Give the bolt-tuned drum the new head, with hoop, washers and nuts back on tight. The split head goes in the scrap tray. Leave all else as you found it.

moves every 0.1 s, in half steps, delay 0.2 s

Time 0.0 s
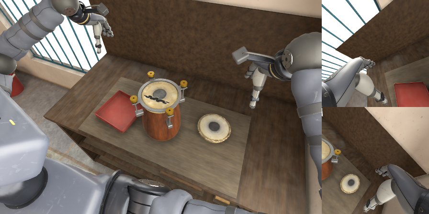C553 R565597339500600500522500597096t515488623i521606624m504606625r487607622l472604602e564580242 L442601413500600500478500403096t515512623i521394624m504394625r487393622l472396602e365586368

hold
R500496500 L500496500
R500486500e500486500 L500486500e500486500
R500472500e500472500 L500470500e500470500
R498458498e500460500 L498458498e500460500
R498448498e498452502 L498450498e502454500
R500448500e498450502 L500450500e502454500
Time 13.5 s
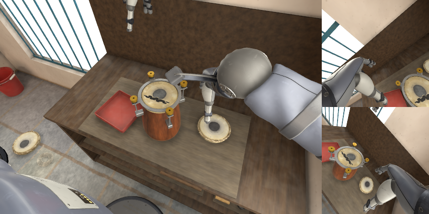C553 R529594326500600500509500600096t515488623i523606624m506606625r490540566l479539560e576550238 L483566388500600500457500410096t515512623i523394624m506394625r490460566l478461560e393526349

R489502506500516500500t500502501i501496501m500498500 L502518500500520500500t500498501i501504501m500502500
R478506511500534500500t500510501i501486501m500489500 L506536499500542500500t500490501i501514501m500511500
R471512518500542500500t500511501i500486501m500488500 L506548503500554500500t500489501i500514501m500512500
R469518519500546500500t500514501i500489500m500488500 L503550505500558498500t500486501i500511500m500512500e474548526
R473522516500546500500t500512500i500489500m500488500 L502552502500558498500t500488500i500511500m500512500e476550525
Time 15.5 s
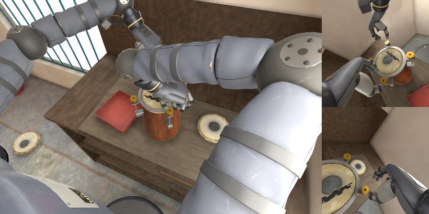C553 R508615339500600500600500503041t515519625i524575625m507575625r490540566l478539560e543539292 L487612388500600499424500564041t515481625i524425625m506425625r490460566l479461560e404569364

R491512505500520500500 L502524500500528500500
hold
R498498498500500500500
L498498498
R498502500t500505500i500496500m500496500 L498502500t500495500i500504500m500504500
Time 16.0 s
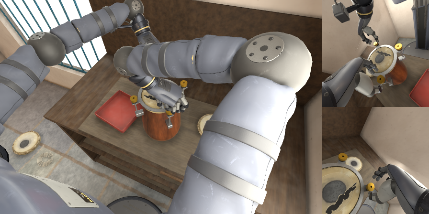C553 R505619340500600500598500482041t515519625i524575625m507575625r490540566l478539560e537542298 L488619388501600499443501582041t515481625i524425625m506425625r490460566l479461560e416573362

R498512502500500502500t500506500m500495500 L496512501t500494500m500505500
R496522501t500506500i500495500m500495500 L494524501502500502500t500494500i500505500
R494524499t500505500i500496500m500495500 L496526499t500495500i500504500m500505500
R496520499t500505500i500496500m500495500 L498520498500500500500t500495500i500504500m500505500
R498510500t500505500i500495500m500495500 Lt500495500i500505500m500505500
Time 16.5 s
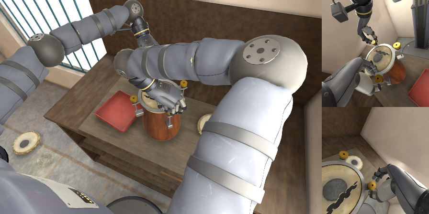C553 R505621340500600500598500482031t515525625i523570625m506570625r490540566l478539560e537543299 L487622388499600500443499582031t515475625i523430625m506430625r490460566l479461560e415574363

Rt500505500i500496500m500495500 L500502500t500495500i500504500m501505500
R498500500502498500500t500505500i500501500m500499500 L500500500500498500500t499500500i500505500m501500500
R498500500500494500500t500503499i500498499m500498499 L500500500500494500500i500505500
R500500500500486500500t500509497i499495499m500495498r500501498l501500498 L500500500500486500500i500505500
R500500500500478500500t501514495i499490498m499492497r500500497 L500500500500476500500t500493498i500501499m499504499l500500499
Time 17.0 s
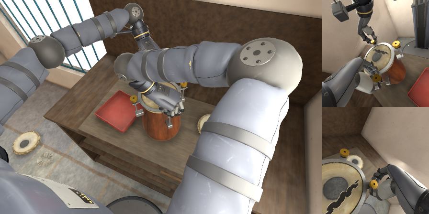C553 R504623340500600500599500483022t516530625i524568626m507566626r490540566l478539560e537545300 L487623388500600500442500582022t515472625i524436625m507434626r490460566l479461560e415576363

R500500500500460500500t501516495m499491497r500500497l501500497 L498500502500460500500t501486496i499503498m499507498r500500498l500500498e448494510
R500500500500442500500i499490498r500500497 L498500502500442500500t502484496i499504498r500500497l501500497
R500498500500420500500t500516495i499490497r500500497l501500497e536480465 L500500500500418500500t502486497i499505499m500507498r500500497
R500500502500404500500r500500497 L500500500500402500500t502486496i499507498m500508497r500500497l501499497
R498500500500404500500r500500497l500500498e555486448 L500498500500406498500t501484496i499508498m500509497r500500497e426454497
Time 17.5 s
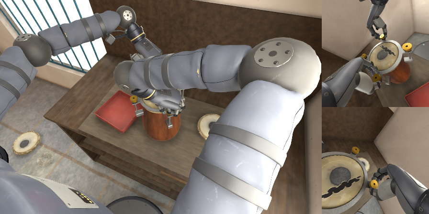C553 R504624340500600500598500519019t516531624i524566626m506564625r490540563l479539557e540543297 L487624388499600500417499555019t515470624i524436625m506434625r490460564l479461558e404575365

R498498500500414502500t502516495r500500497l500500498 L500500502500414498500t501486496i499507498m500508497r500500497l500500498
R498500502500420502500 L500500502500420500500r500500497l500500498e475436492
R498500502500424500500r500501498l500501498 L500500502500424500500t501488496i498506498l500500498
R498498502500428500500e547506446 L500500502500426498500r500499497l500499498
R496500501500428502500 L498500502500424498500l500499498e513470496
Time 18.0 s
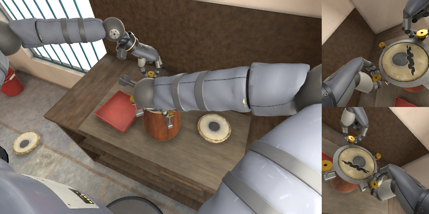C553 R505624340500600499553501585019t514531624i524566625m505564625r490540559l479540553e554541284 L487624388499600500402499479019t515470625i524437625m507434625r490460560l479460554e388564364

R496500501500422502500t503516495r499501499l500501499 L498500502498420500500
R496500501500416500500e534508447 L498500502498416500500t501488497m500507498r500499499l500499498
R496500499500422500500e514486460 L498498502500422500500
R496500499500434502500t503517495r500501499l500501499 L498498502500432500500r499499499
R494500499500442502500 L496500501500440500500r499499499
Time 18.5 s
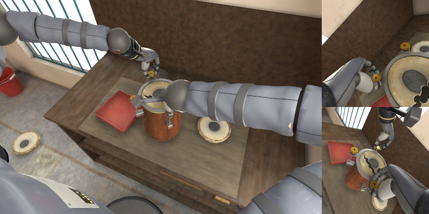C553 R505624340501600499485501599019t514531624i524565625m505564625r490541557l478541552e565543270 L487624388500600499440499420020t516470624i524437625m507434625r490459557l478459551e392555363

R494498499500444502500e511518492 L496500501500442500500
R494498501500442500500e525554496 L496500501500442500500
R494498501500442500500e533588499 L496500501500440500500
R494498499500440502500e528596502 L496500499500440500500
R494500499498432502500e516602517 L496500499500432500500t500485496m499507497r500499499
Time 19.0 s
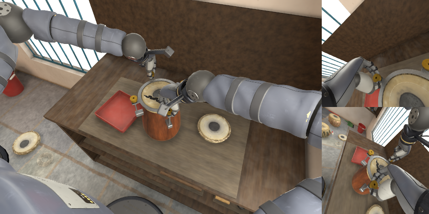C553 R505623340501600500436501577019t515530625i524565625m505563625r490542556l478542551e568546266 L487623388500600500491500400020t516471624i523437625m507435625r490458556l478458551e405553362

R494500499498414500500 L496500501500416500500i499507498
R494500497498400500500 L496500501500404502500e584518478
R494500497498394502500 L496500499500396502500i499506499
R494498497498392502500 L496500499500394500500t499487496i499505499m500506498
R494498497498390502500 L496498499500392500500t499485496
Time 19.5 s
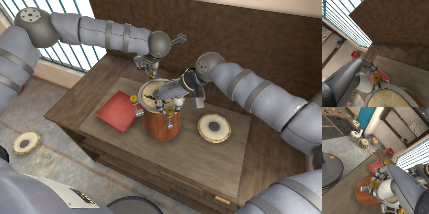C553 R505623341501600500401501514019t515530625i524565625m505563625r490542556l478542551e570568272 L488623388500600500561500421019t516471625i524437625m506436625r490457556l478458551e422555358

R494498497498396500500e439506580 L494500499500398500500t500483495i499507498m500507497
R494498497498408500500e443486566 L494502497500410502500t501482495m500509497e569528458
R495498495498430500500 L494500497500432500500e559506460
R495498495498462498500 L496498497500464498500m500508497
Lt500481494
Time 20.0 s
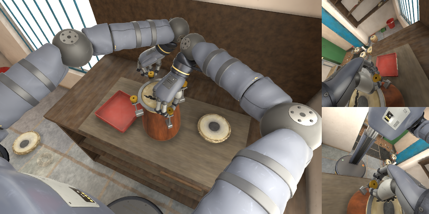C553 R505623341500600501428500431019t516530625i524565625m505562625r490542556l478542551e557571291 L487624388500600500600500499019t516471625i524438625m506436625r490457556l478458551e443565350

L498500498500500500500
R497498495500500500500t500518494i498492498m501495498r500501499
hold
hold
R497498495498502498500t500511497i499495499m500497499 L496500497500506500500t500489497i499504499m499505498
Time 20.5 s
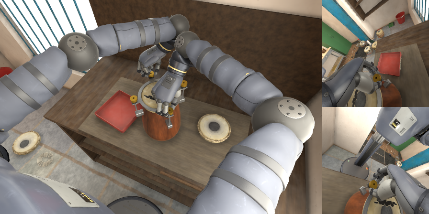C553 R505623341500600501435500424019t517530625i524565625m506562625r490543556l478542551e554571294 L487623388500600500600500509019t516471625i524438625m507436625r490457556l478458551e447566347

R497498495498506498500t500502500i500499500m499499500 L496500497500510500500t500498500i500501500m500501500
R497498495500514500500t500499500i500501500m499501500 L496500497500516500500t500501500i500499500m500499500
R497500495500524500500t500498500i500503500m500502500 L496500497500524500500t499502500i500497500m500497500e477498519
R499500496500540500500m500503500 L498500500500540500500t499502500i500497500m500496500e464500527
R500500498500558500500i500501500 L498500502500558498500i500498500m500498500e448498537
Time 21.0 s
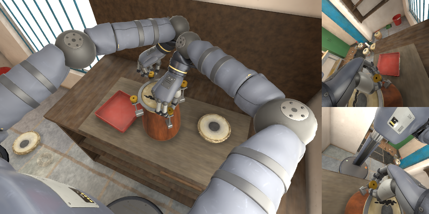C553 R504623341500600501430501429023t516527625i523566625m506563625r490543556l478542551e555571293 L487623388500600500600500502022t517473625i524437625m507435625r490457556l478458551e446565348

R500500498500580500500i500498500 L500498502500580498500t499500499
R500500498498596500500e551488433 L500498500500598498500
R501498496500604500500t502502499 L500496498502604500500t499499499
R498496498502606500500 L498496498500604500500i500499500r500501502l500501501
R498498498502600500500e533466432 L498498500500598500500r500501504l500501503
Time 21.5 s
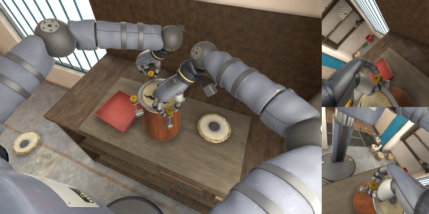C553 R504624341501600499401501487026t516526625i523566625m506566625r490543556l478542551e565570281 L487624388500600500579499438026t516475624i524434625m507432625r490457556l478458551e432561356

R498500500500592502500e518444448 L498500502500592500500r500501503
R498498502500582502500 L498502500500582500500r500501506l501501506
R498498500500572500500e497438477 L498500500500570498500l501501504
R498500500500566500500t500500501 L500500500500564498500r500501505l500500503
R498500500500564500500e482438499 L500500500500564500500r500501503l500500502
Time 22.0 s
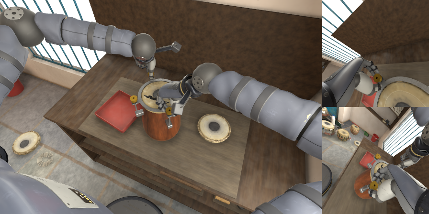C553 R504623340501600499424501566025t517526624i523566625m506566625r490543556l478542551e572559266 L487623388500600500507500400027t515474624i524433625m507432625r490459561l478460556e411556361

R500500500500564500500 L500500500498564500500r500500502
R500500500500564500500 L498500502498562500500t500499500l501501502
R500500500500566500500 L498500500500564500500r500500501e451508503
R502500500500574500500 L500500500500572500500
R502498502500582500500t500500499e470492548 L500500500500580500500i499500500
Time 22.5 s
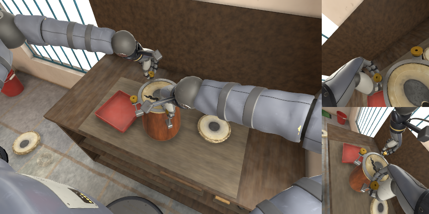C553 R504623340500600499467501594025t517526625i523566625m506566625r490543556l478542551e568547266 L487623388500600499456499410026t515474624i524433625m507432625r490460565l478461559e396558363

R500500500500582500500m500498499 L500500500500580498500
R498498500500580500500 L498500500500578498500
R498500500500578500500e450486561 L500498502500576500500
R500500500500578500500 L502500500500578500500e509558507
R500500500500582500500 L502500498500582500500e521582507
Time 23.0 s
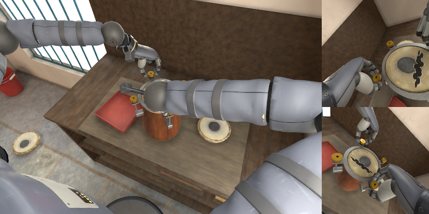C553 R504623340499600499543501590025t517526624i523566625m506567625r490543556l478542551e561546278 L487623388500600500406500466026t516473624i523433625m507432625r490460566l479461559e387563364

R500502498500586500500m500497499 L498502500500588500500e542584502
R498502498498594500500 L498502500502596500500
R500498500498598500500 L500500500502600500500
R498500498500590500500e453516541 L501500496500592500500
R500500498500570500500m500497499 L501498496500572500500
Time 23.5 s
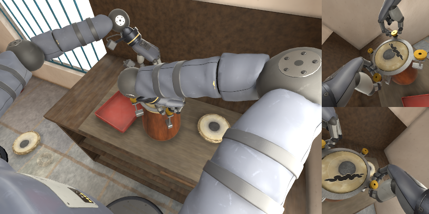C553 R504623340499600500595501532026t517526624i523566625m506567625r490543556l478542551e546545293 L487623389499600500410500543026t516473624i523432626m507432625r490460566l479461559e396580365

R498500498500538500500i500499499 L498496498500538500500
L498498500500512500500
Lt499500500
L498500500502500500500
hold
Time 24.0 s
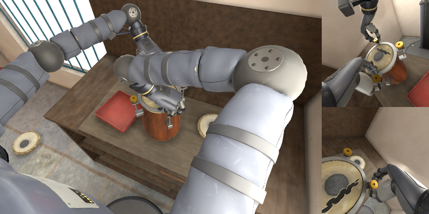C553 R504623340499600500600501491025t517526624i524567625m506565625r490543556l478542551e540548299 L487623388500600499436500577026t516474624i523433626m507432625r490460566l479461559e412580363

hold
R498498500500496500500t498504500i500501500m500501500r500497511l501497509 L500500500500496500500t500496500i500505500m500505500
R498498500500494500500m500501500 L500500500500492500500
R500500500500486500500t498504500i500501500m500501500 L500500500500486500500t500496500i500505500m500505500
R500500500500476500500t499504500i500501500m500501500 L498500500500478500500t500499500i500501500m500501500
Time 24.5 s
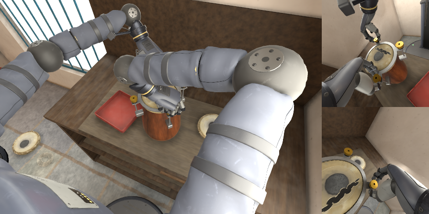C553 R504623340499600500600501493024t516528624i524568625m506566625r490540561l479540555e540548299 L487623388500600500434500576023t515473624i523435626m507434625r490460566l479461559e411580363

R500500500500460500500t500501500 L498500502500460500500t501493498i500503499m499504498r500500499e448500506
R500500500500442500500t500504499i500499500m500499500r500500499l500500499 L500500502500442500500t502487496i499506498m499507497r500500497l500500498
R500498500500422500500t500507498i499496500m500496499r500500497l500500497e536484465 L500500502500422500500t502483495i499509497m499510496l501500497
R500500500500410500500t500506498i499497500l501500497 L498500502500408500500r500500497
R502500500502408500500t499507498i499497500m500495499r500500497 L498498502500406498500m500510496r500500497l501499497
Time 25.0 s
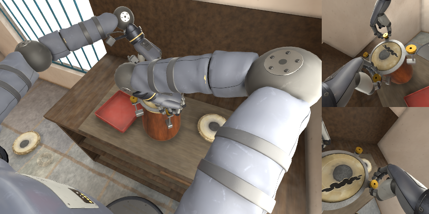C553 R504623340499600500596501529023t516531624i524569625m506567625r490540566l479539559e543546296 L487623388499600500412499548020t515470624i524437625m506435626r490460564l479461558e402580365

R502498500502414500500t499509497i500497499m500495498r500500497l501501497e555498442 L500500502500412498500m500511496r500500497e450466498
R500498500500418500500t499510497r500500497 L500500502500416500500r500500497l500500498
R500500500500420500500t499512496i500497499m500494498r500500497 L498500502500418500500r500500497l500500498
R500498502500420500500t499510497i500498499m500495498r500500497l500500498e550510437 L498500502500418500500e502486500
R500498502500418500500l500500498 L498500502500418500500
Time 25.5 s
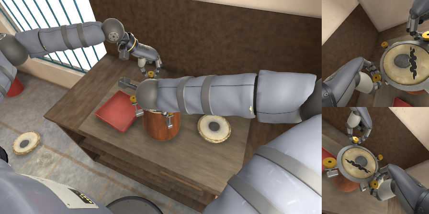C553 R504623340500600499546501589020t516531624i523566625m506567625r490540561l479540555e557545282 L487623388500600499405499470019t515470624i524437625m507435626r490460560l479461554e386574364

R498498502500418500500t500512496i500497499m500494498r500501497l500500498e533502444 L498500502500416500500r500499498l500499498
R498500502500418500500t500515495i499496499m500493497l500501498e519488454 L498500502500416500500
R498498502500424502500t500513496i499497500m500493498 L498500502500422500500
R498498502500432502500t500510497i500499500m500495498r499501499 L496498501500432500500m499510496r499499499l500499499
R497498504502438500500t499509498i500499500m500495499l500501499e505504493 L496498501500438502500e553490498
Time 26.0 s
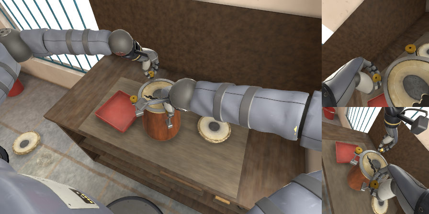C553 R505623340501600499474501596020t516531624i523566624m506566624r490541557l479541552e567546268 L487623388500600500451500413019t515470624i524437625m507435626r490459557l479459552e392571365

R495498503502438500500t500512496i500498499m500494498r500502499e521554497 L498500502500438502500
R493498503502432500500t500514496i499497499m500494498e530598501 L496500501500434500500r500498499
R496500501500428502500t500517495i499496499e520610513 L496500499500430500500
R496498501500422500500e504602529 L496500499500422500500
R494498501498408500500t499516495r499501500 L496500501498408500500e582496480
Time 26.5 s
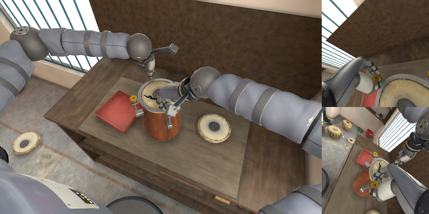C553 R505623340501600500424500565020t516530624i523565624m506565624r490542556l478542551e571556265 L487623388501600500508500400019t516470624i524437625m507436625r490458556l478459551e406570364

R494500501498394500500 L496500499498398502500e594476470
R494498501500388500500 L496500499500392502500e597460460
R492498501500392500500 L496500499500396500500e592466457
R492498499498404500500 L496498499500408500500
R492498499498424500500 L496498497500428500500e555514470
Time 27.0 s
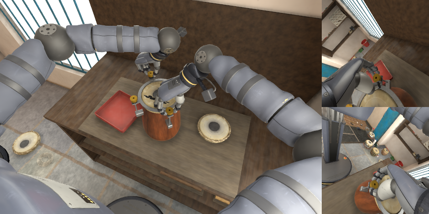C553 R505623340501600501401501483020t516531624i523565624m506565624r490543556l478542551e567572278 L488623388500600500583500444019t516470624i524438625m506436625r490457556l478459551e428566358

R490498498498458500500 L496498497500460500500
L496498497
hold
Rt497516495 Lt499484495
Rt498510497i500498500m500496499 Lt499489497i499505498m500506498
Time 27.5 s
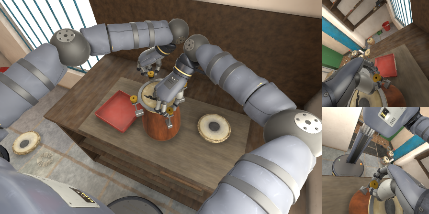C553 R505623341500600501418500443020t517531624i523565624m506565624r490543556l478542551e559574289 L487623388500600500599500484019t516471624i524438625m506436625r490457556l478459551e440566352

R492498497498502498500t499502500i500499500m500499500 L496498497500504500500t500497500i500501500m500501500
R492498497500506498500t500499500i500501500m500501500 L496500497500510500500t500501500i500499500m500499500
R492498497500514500500 L496500499500518498500t500502500i500498500m500497500
R494500497498526500500 L498500500500528498500i500498500
R496500497498544500500 L498498500500546500500i500498500
R498500498500564500500i500498500m500499500 L500498500500566500500
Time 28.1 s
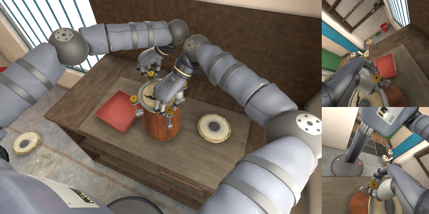C553 R505623341500600501415500447024t517527625i523566625m506566624r490543556l478542551e560574288 L487623388500600500598500478023t517473625i524436625m507435625r490457556l478459551e439565352

R500500498500586500500t500504499e544490436 L500498500500586500500e438466525
R500498498500600500500t501504499 L498498500500602500500
R498498498500606500500t501504499 L498498500500606500500e415468525
R498498498500602500500t502505499e528450437 L498498500500602498500i500499500r500501502l500501501
R498498500500590500500 L498500500500590498500
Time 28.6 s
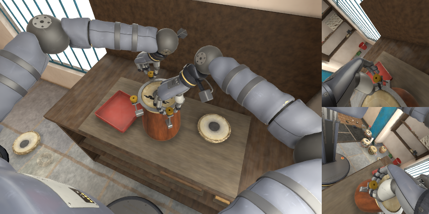C553 R505623341501600500400501509023t515527624i523565625m506565624r490543556l478542551e569572275 L487623388500600500564500423025t516474624i524434625m507433626r490457556l478459551e425559358

R498498500500580500500 L498500500500578500500t499499500l500500501e429488511
R498498502500574500500t502504499 L500500502500572500500t499500500r500500502l500500502
R500500500500574500500t502505499i499498499e499480496 L502500502500572500500r500501503
R498500500500574500500e497500508 L500500500498572500500r500502503
R498498502500576500500 L498500500498574500500r500500502l501500502
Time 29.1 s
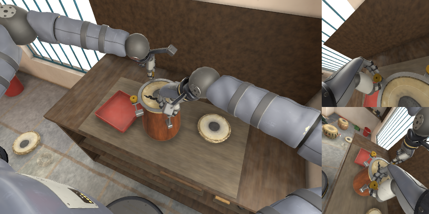C553 R505623340501600499438501578022t516528624i523565625m506566625r490543556l478542551e573561264 L487623388500600500489500401025t516473624i524433625m507433626r490458558l478459552e406555362

R500498502502578500500 L498500502500578498500r500500502e441514503
R500498502502582500500 L500500502500582498500i499500500r500500502e454502499
R500498502500584500500m500498499 L500500502500580500500r500501503l500500502
R500498502500580498500i500497499 L500498502500576500500r500500502
R500500500498576498500 L500500502500574500500r500500502
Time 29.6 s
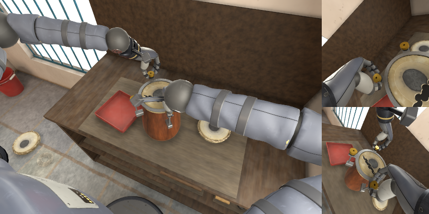C553 R504623340499600500502500600022t517529624i523565624m506566625r490543556l478542551e570560270 L487623388499600500427499432026t516474624i524433625m507433626r490459562l478459555e391557363

R500500500498576500500e454490564 L500500502500574500500r500500502l500500502e495568507
R500498500498578500500t502505499i500497500m500498499 L500500500500578500500e511594510
R500498500498582500500 L498502500500582500500
R500500500498590500500e434474559 L498502500500590500500l500501501e557566501
R500500498498598500500m500497499e417434554 L500500500500600500500
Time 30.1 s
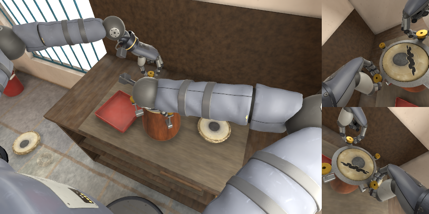C553 R504623341499600500567501574022t517529624i523565624m506566625r490543556l478542551e559558286 L487623388499600500400499494026t516474624i524433625m507433626r490460565l478460558e388571365

R500500498498596498500e418432544 L500502498500596500500
R500498500498586498500i499496499 L500498498500586498500l501501501
R500498498500556500500 L500498498500558500500
R500500498500524500500
Rt500505499m500497499 L500498500502504500500
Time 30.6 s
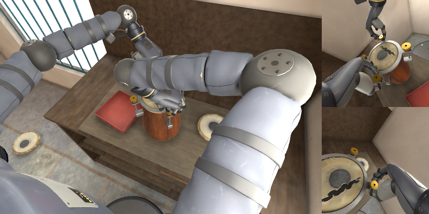C553 R504623341500600500600500501021t517529624i524565625m506566624r490543556l478542551e542549299 L487623388500600500428500570026t516474624i524433625m507433626r490460566l478461559e408580364

hold
Rt498504500i500499500m500500501r500498505l500498504 Lt499498500i500502500m500502500
R500500498500498502500t498506499i500498500m500498500r500497509l501497508e498492498 Lt499495500i500505500m500506500
R500500498500494502500t499511497i499495499m500495499r500498506l501498505e501492496 L500500498500496500500t500495500
R500500498500488500500m500495498r500500499l501501500 L498500498500488500500t500499500i500501500m500501500
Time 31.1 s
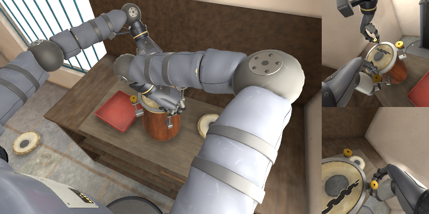C553 R505623341500600500600500490021t517529624i523565625m506566625r490543557l478541551e540550300 L487623388500600500436500577025t515474624i524433625m507433626r490460566l479461560e412579363

R500500500500480500500t500512496i499494498m500495498r500500497l501501498 L498500500500480500500t501492498i499502499m499503498r500500499l500500499
R500500500500466500500t499513496i499493498m500494498r500500497l501501498 L500500502500464502500t502485496i499505498m499506497r500500497l500500497
R500498498500448500500t499510497i500495498m500496498r500501497l500500498 L500500500500446502500t502482494i499508497m499509496l501500497
R500498498500428500500 L500500500502428500500r500500497e420494506
R500500500500412500500i499495499r500501497l500500498 L500500500502412498500t502483495i499509498m500510497r500500497l501499497
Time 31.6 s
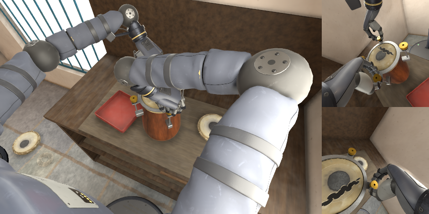C553 R505623341499600500600501506020t517530624i523564625m506565625r490541560l479540555e542548298 L487623388499600500425500566021t515471624i523436625m506435626r490460565l479461558e407580364

R500498500502406500500t499513496i499494499m500494498l500501498e553488445 L500498500500406498500
R500498498502412500500t499510497i499496499m500495498r500501498 L500498500498412498500r500500497
R502498500500418500500m500495499 L500500500498416500500m500509496r500500497l500500498e464460497
R502498500500420500500t500511497i499495498m500494498r500501499l500501499e554506437 L500500500500418500500t502485496i498508498m500508497l500500498
R500498500500418500500t500513496i499494498 L500500500500418500500t502488497i498506498m500507497r500499498e500480500
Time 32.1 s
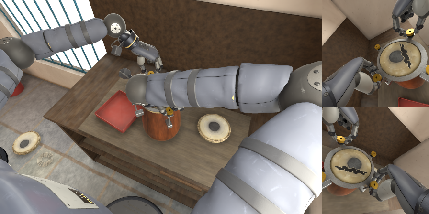C553 R504623340500600500568500573020t517530624i524564625m506566624r490542557l478541552e554546286 L487623388500600500400500497019t515470624i524436625m506436626r490460560l479460554e388577365

R500500500500418500500t500515495i499493498m500493497 L500500500500418500500t502486496i498507498l500499499
R500500500500418502500e540510439 L500500500500416500500t502484495i498508497m500509496r499499498l500499499
R500500500500418502500t499513497i499494499m500494498e524496449 L500500500500416500500t502483494i498509497r499499499
R500498500500420500500t499512497i499495499 L500500500500420500500t502486496i499507498m499507497l500499499
R500498500500428500500t499513496i499494498 L500498502500426500500t502487496r500499499e553492500
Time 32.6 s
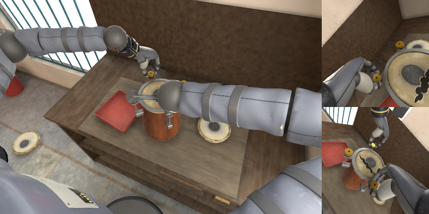C553 R505623340500600499500501600019t518530624i523564625m506565624r490543556l478542551e566548271 L487623388500600500429500430019t515470624i524436625m506436625r490459557l479459552e389570365

R500500502502434502500t499515496i499492498m500493498 L500498502500432500500t503486496r500499499
R500498502502434502500t498510497i500495499m501495498e519552493 L500500500500434500500t502488497i498506498m500506498r500499499e557492497
R500498502502432500500e525584498 L500500500500432500500t502486496i498507498
R500500502500428500500t498513496e516598513 L500500500498430500500t502485496m500506498
R498500502500422500500t499515495i499495498m500494498e504600527 L500498502498424500500r500499500
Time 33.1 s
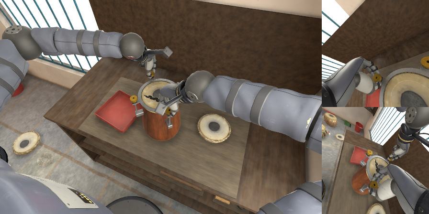C553 R505623340500600499439501580019t518530624i523563625m506564625r490543556l478542551e570551265 L487623388500600500487500401019t515471624i524436625m506436625r490458556l478458551e403569365

R498500502500408498500t499516495i499494498 L500500502500410500500t502484495i498509497m500508497e582496480
R500500502500396498500 L500500500500398502500e594478470
R498498502500390500500 L498500500500392502500t503483495e597464460
R498498502500392500500m499493497 L498500500500394500500t502486496i499508498m501507498e592472457
R498500500498404500500 L500498500500406500500t502485496
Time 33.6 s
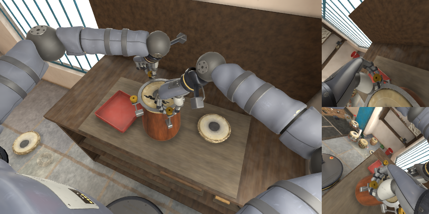C553 R505623340501600500401501515019t519530624i524563625m506565625r490543556l478542551e570571273 L487623388500600500560500420019t515470624i524436625m506436625r490457556l478458551e423567360

R496498499498422498500 L498498500500426500500t502483495i498509497m500508497e555518470
R496498501498454498500 L498500500500458500500
Lt502486496i498508498m500507497
R496498499500496498500 L498498500500498498500t502488497i499506498m500505498
Rt496515496i498493498 Li499507498
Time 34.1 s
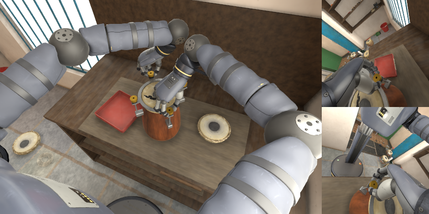C553 R505623341500600500417500444019t520530624i524563625m506564624r490543556l478542551e559574288 L487623388500600500598500482019t515470624i524436625m506436625r490457556l478458551e440566352

Lm500506498
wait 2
Lt501488497
hold
L496498501
Rt495515495
hold
